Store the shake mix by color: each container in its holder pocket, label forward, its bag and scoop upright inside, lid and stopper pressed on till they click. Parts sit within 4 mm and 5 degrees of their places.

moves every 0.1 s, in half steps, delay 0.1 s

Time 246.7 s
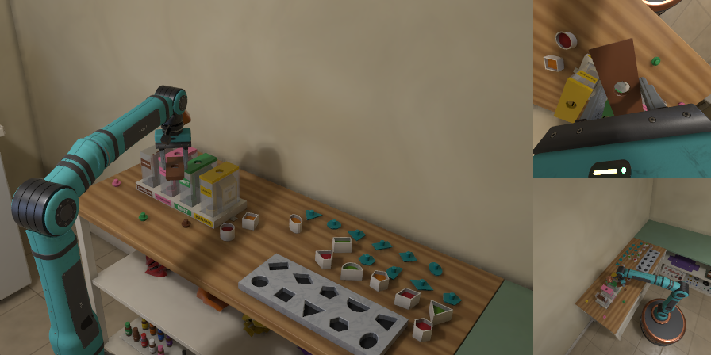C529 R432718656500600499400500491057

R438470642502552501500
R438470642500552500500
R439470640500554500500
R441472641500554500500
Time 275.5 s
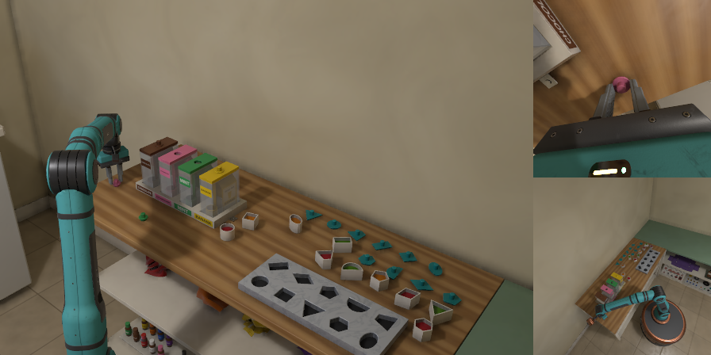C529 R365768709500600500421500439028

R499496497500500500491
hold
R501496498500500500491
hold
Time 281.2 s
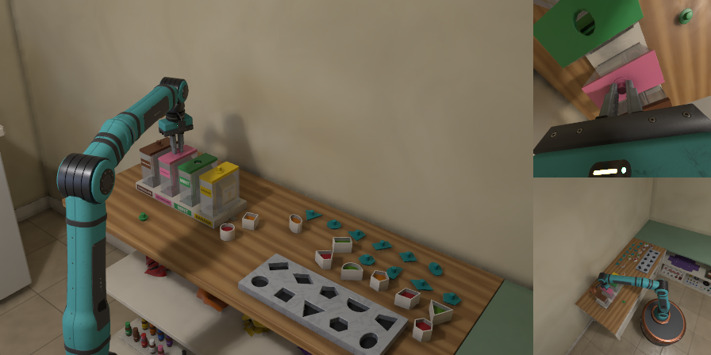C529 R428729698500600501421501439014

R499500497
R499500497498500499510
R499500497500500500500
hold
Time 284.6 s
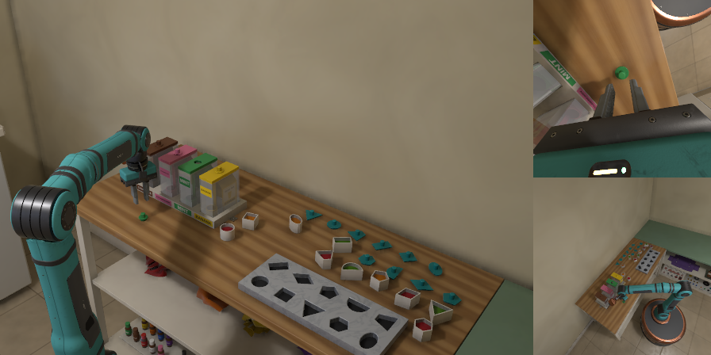C529 R403754654500600500421500439027

R499554497
R499564497
R499566497
R498554499
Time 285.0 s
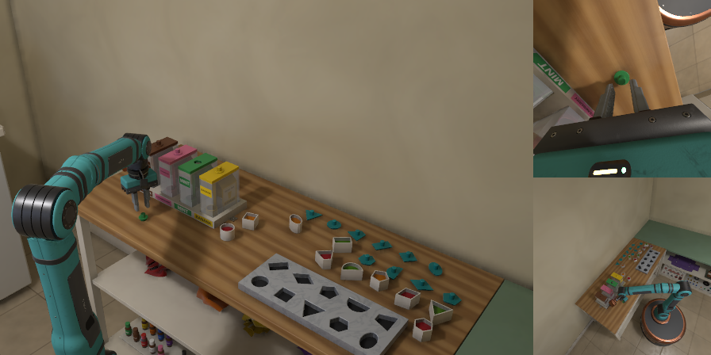C529 R403763654500600500421500439027

R499540497
hold
R499510497
R499502497
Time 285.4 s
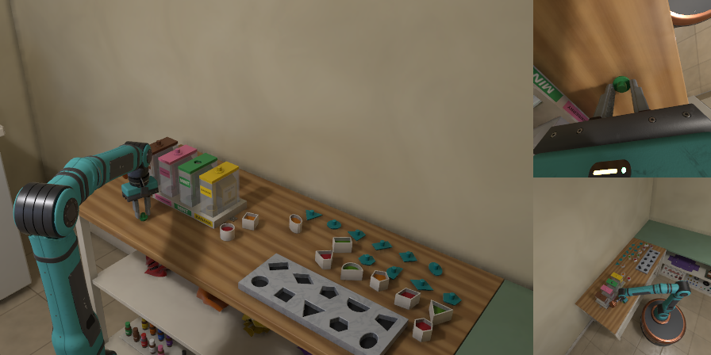C529 R403768654500600500421500439027

hold
hold
R499496497500500500491
hold
R499498497500500500491
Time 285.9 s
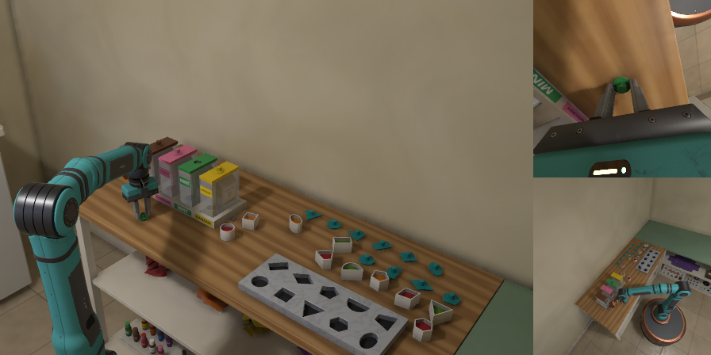C529 R403768654500600500421500439018

hold
R499498497500500500494
hold
R499498497500500500494
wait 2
R499486497
R501472498
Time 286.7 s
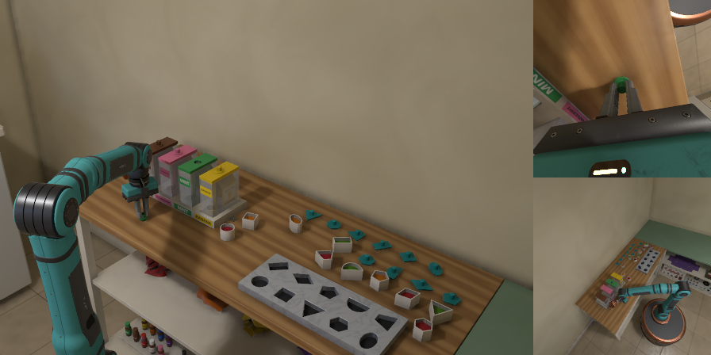C529 R403768654500600500421500439014

R501442498
R504414500
R509384505
R516366509
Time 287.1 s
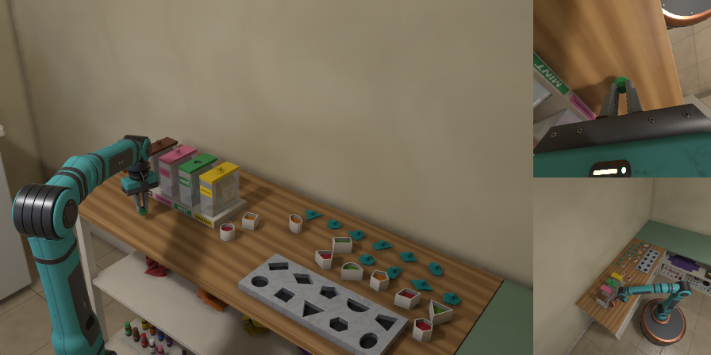C529 R403758654500600500421500439014

R528358516
R538358522
R552364529
R565372539
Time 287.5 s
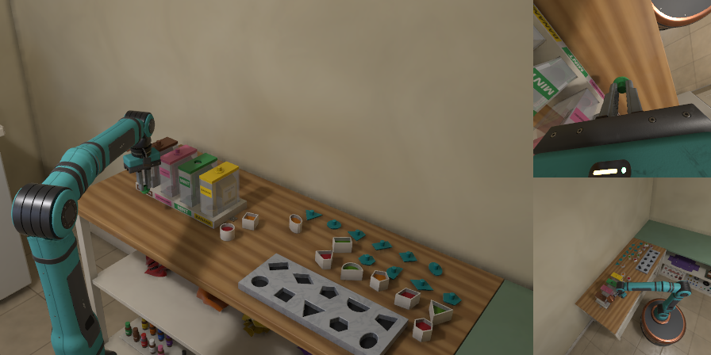C529 R408737657500600500421500439014

R581386548
R593400555
R605416562
R611428567
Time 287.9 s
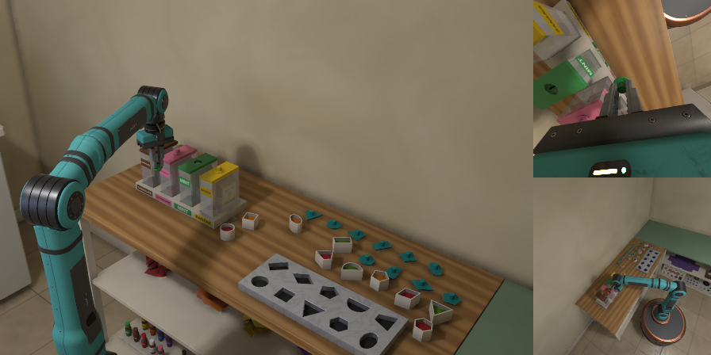C529 R421721666499600500421499439014

R617442570
R618454571
R609476564
R593498555
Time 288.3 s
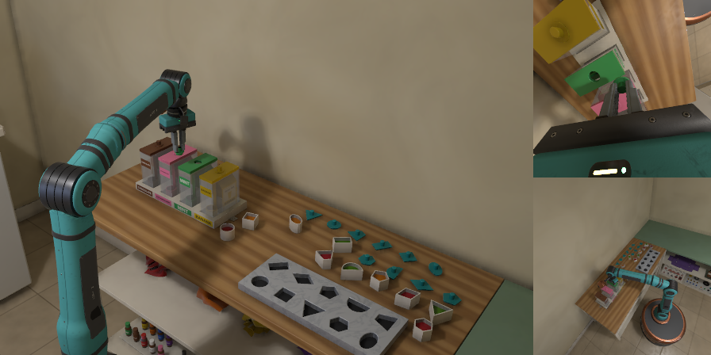C529 R438713677499600500421499439014

R568528538
R545548526
R525556512
R512550507
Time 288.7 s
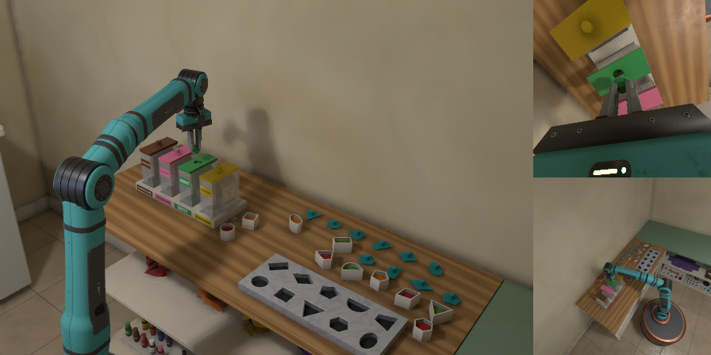C529 R447719682500600500421499439014

R504532500
hold
hold
hold
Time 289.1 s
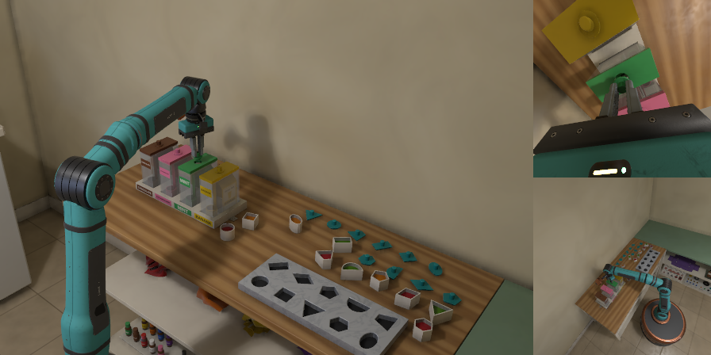C529 R448723683500600500421500439014

hold
R499502497
R499508497
R499514497
R499518497
R499522497
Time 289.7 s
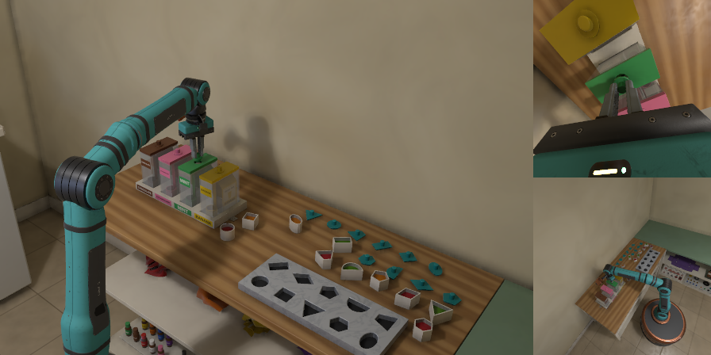C529 R448725683500600500421500439014

R499524497
R499526497
R499526497
R499526497
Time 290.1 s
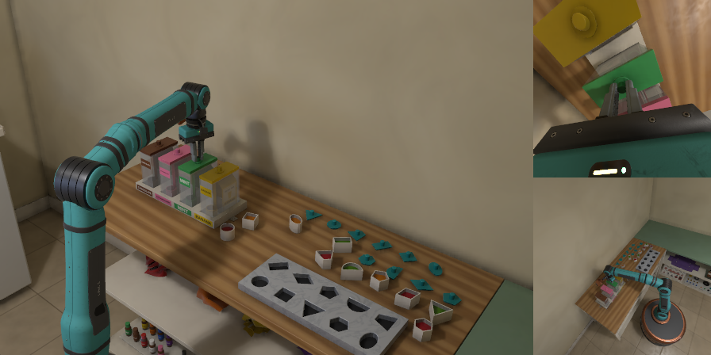C529 R448728683500600500421500439014

R499530497
R499532497
R499532497
hold
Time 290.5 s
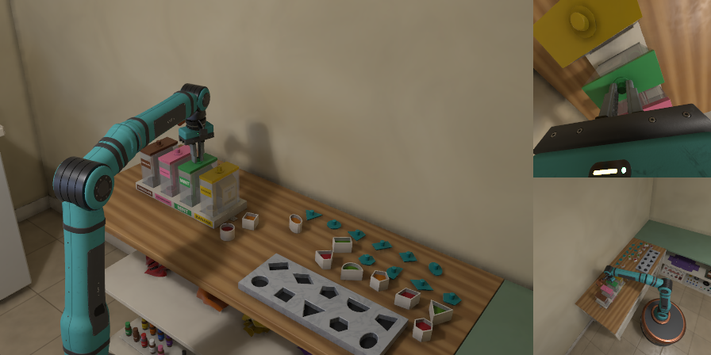C529 R448729682500600501421501439014

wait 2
R498516499
R498504499
R499502497
R499500497500500500510
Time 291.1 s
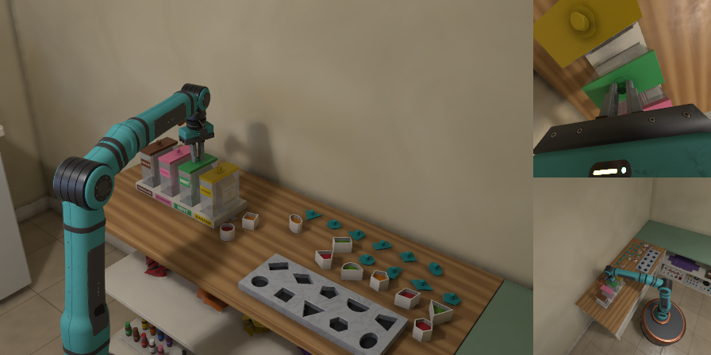C529 R448729683500600500421500439014

hold
hold
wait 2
R499490497
R497476496
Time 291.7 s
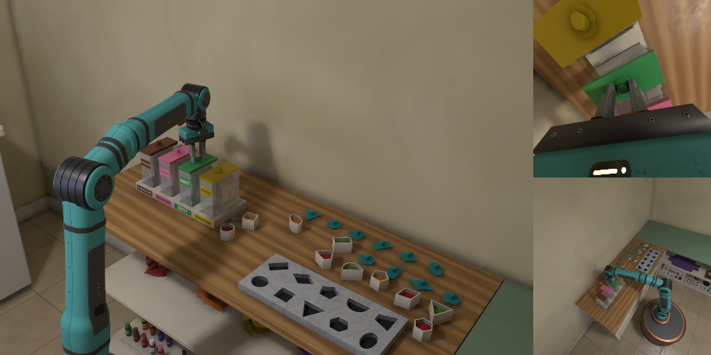C529 R448729683500600500421500439024

R497448494
R493422487
R485404469
R477398448500500500540
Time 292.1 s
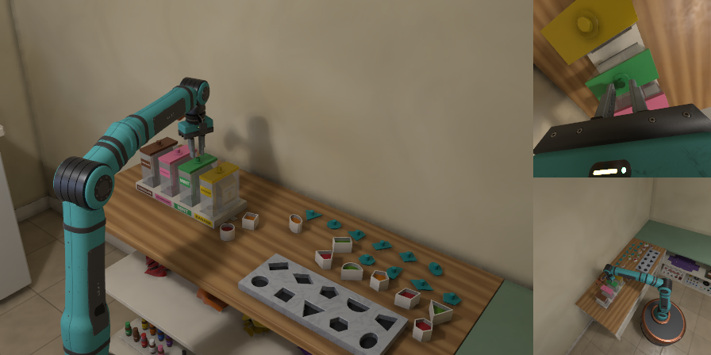C529 R447720681500600500421500439024

R462406421500500500540
R452418402500500500540
R449434395500500500524
R451446399
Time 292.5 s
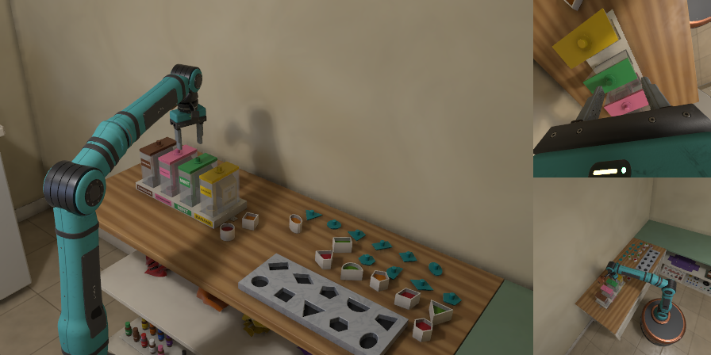C529 R441707669500600500421500439080

R461460418
R472472440
hold
R492492482
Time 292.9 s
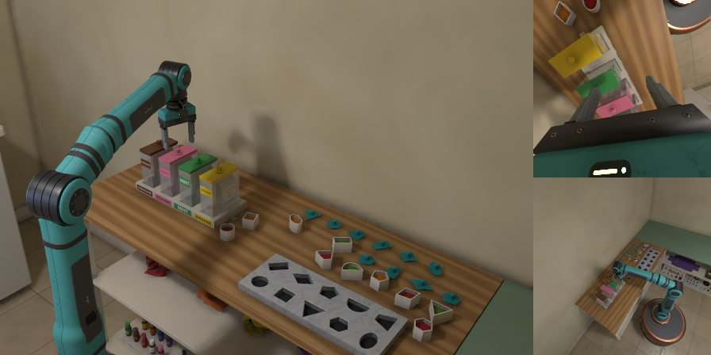C529 R436702659500600500421500439080

hold
hold
hold
hold
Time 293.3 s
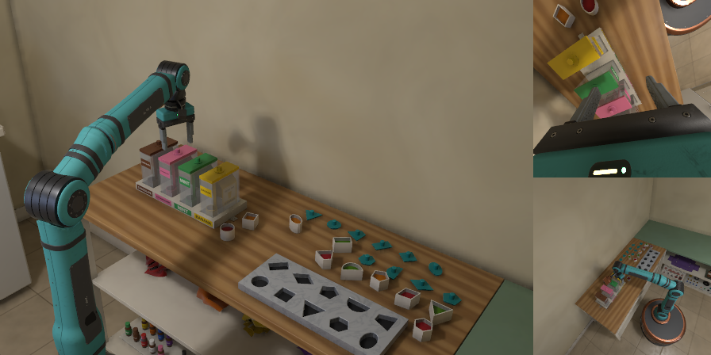C529 R436702658500600500421500439080

hold
hold
hold
hold
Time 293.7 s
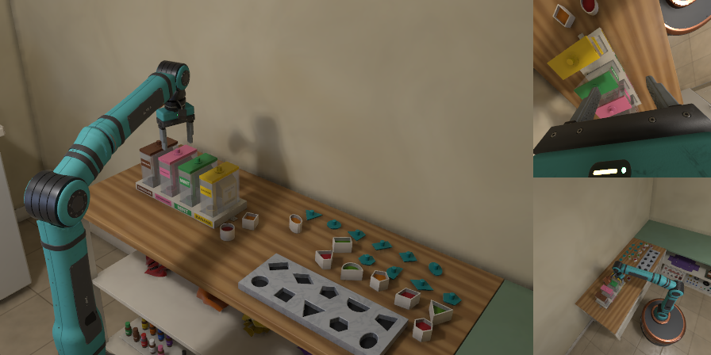C529 R436702658500600500421500439080

hold
hold
hold
hold
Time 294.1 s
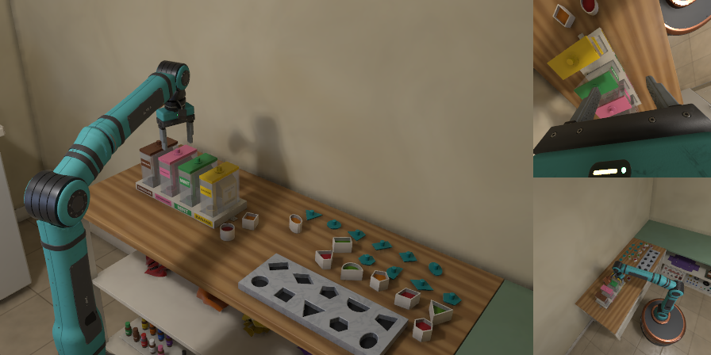C529 R436702658500600500421500439080

done
